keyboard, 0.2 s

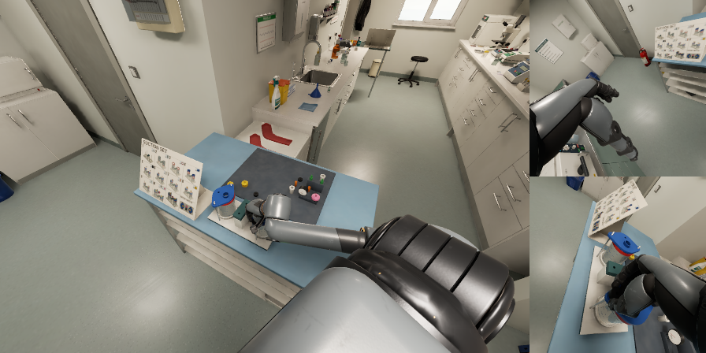R -38 658 406, 0 100 -1, -61 1 79, 19, tips 16 29 123, 25 65 125, 6 63 124, -13 40 61. L -577 225 -126, 0 100 0, 62 0 -79, 96, tips 17 13 122, 29 -106 123, 6 -107 125, -18 -107 121. Base. Head -38 45. Camera 826, 0 71 71, 100 0 0

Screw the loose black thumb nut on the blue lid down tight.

R> w1 e23 x15 ring 0 0 -3
